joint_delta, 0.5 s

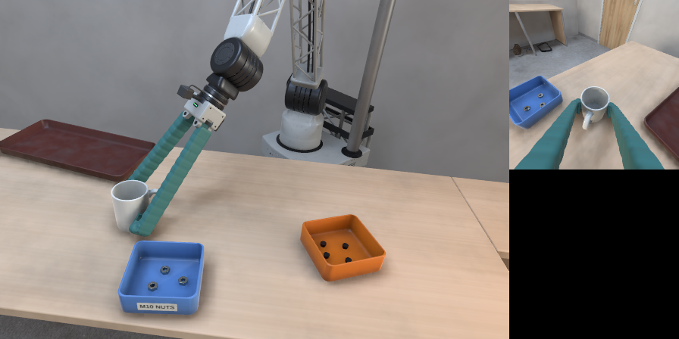R joints -28 22 113 113 -23 92, 952 307 31, 65 -6 -76, -9 -100 0, 88. Torso joints 175. Camera 1195 986 602, -56 -63 -54, -77 63 7

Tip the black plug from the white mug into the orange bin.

R500500499501500498483
